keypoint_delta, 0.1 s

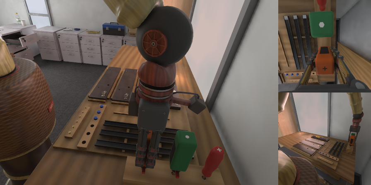R 38 330 230, -1 100 0, -11 0 -99, 42. Base. Camera 487, 3 55 83, 100 -6 0

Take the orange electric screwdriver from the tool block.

R500500500497500479502499521 B500500500
